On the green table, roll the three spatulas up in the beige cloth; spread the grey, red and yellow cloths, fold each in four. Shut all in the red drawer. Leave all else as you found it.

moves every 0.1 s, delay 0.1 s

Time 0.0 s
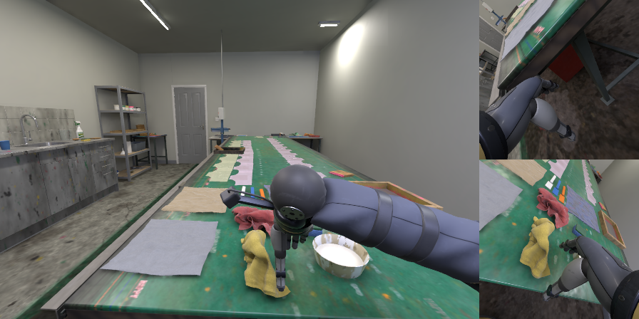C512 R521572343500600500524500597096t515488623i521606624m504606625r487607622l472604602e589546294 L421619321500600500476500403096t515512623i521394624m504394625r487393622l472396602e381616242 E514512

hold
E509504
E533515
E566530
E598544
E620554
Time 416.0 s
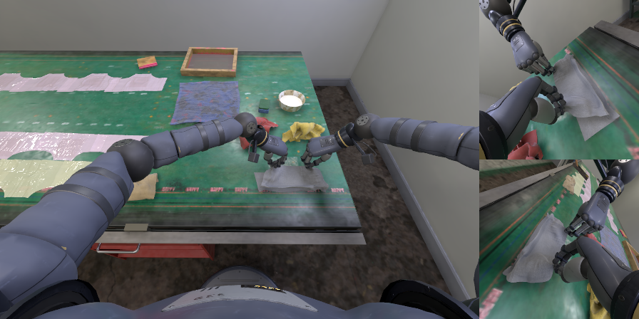C555 R565652352496600501400496504000t515545622i523555624m506551622r490543556l478542551e617564293 L531652353503600500400503497000t514459623i523447624m506448623r490457556l478458551e440589314 E500555

R500495499 L499495498
R499489497 L499488496
R498482496 L498482495
R498478495 L497479494
R498477495 L497478494e490487505
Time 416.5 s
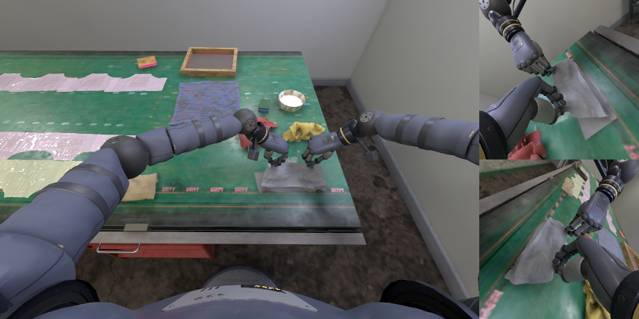C555 R565646351496600501400496504000t515545622i523555624m506551622r490543556l478542551e619561292 L530646352503600500400503497000t514459623i523447624m506448623r490457556l478458551e437587315 E500555

R497478495499500500500 L497478495
R497478495 L497478494
R496478495 L496477494
R496477495 L496478494
R496478495 L496478494
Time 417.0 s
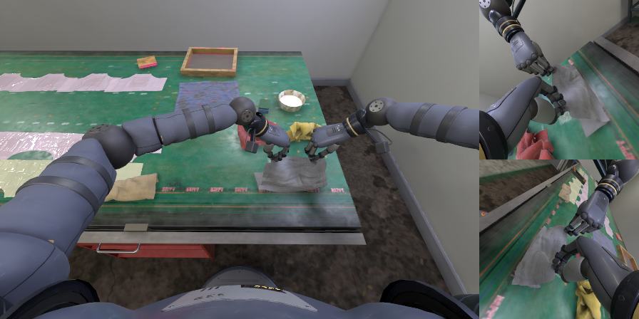C555 R563634348496600500400496504000t515545622i523555624m506551622r490543556l478542551e622554288 L529634348503600501400503497000t514459623i523447624m506448623r490457556l478458551e431581317 E500555

R495478495 L495478495
R495477495 L495476495
R495475495 L494475495
R494474495 L493474495e491484503
R492473495 L493474495
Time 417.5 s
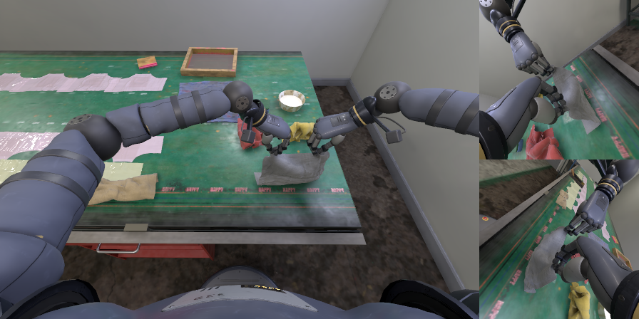C555 R560621345496600500400496504000t515545622i523555624m506551622r490543556l478542551e625549284 L526620346503600501400503497000t514459623i523447624m506448623r490457556l478458551e427575318 E500555

R492473495 L492473495
R492474496e500487498 L492474495
R491476495 L492476495
R490478494 L491478495
R490481494 L490481494
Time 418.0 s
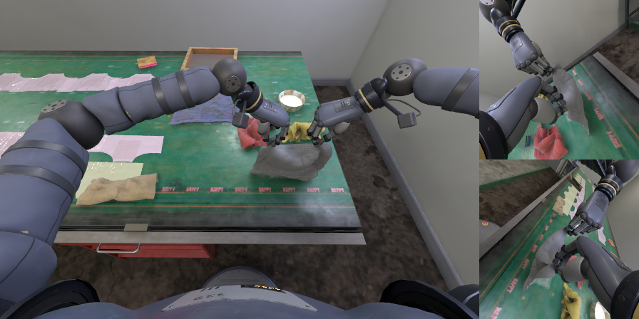C555 R555605342496600500400497504000t515545622i523555624m506551622r490543556l478542551e626542282 L521605343503600501400503497000t514458623i523447624m506448623r490457556l478458551e420566319 E500555

R490484494 L490485494
R489488493 L490488493
R489492492 L489492492
R489496492 L488495491
R488497490 L488497490
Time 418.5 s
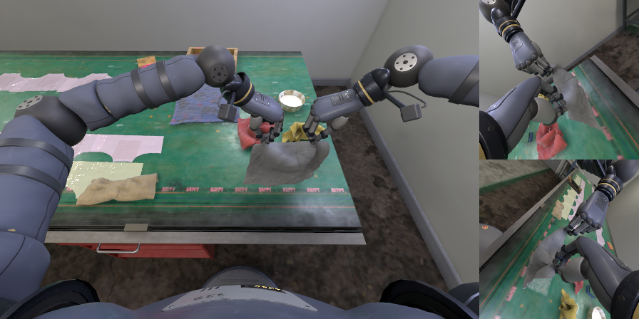C555 R550600339497600500400497504000t515545622i523555624m506551622r490543556l478542551e625540281 L515600339503600501400503497000t514458623i523447624m506448623r490457556l478458551e416564318 E500555

R486497488 L487498489
R486498488 L486498488
R485498487 L485498486e483496493
R484498485 L484498485
R484498484 L484498484
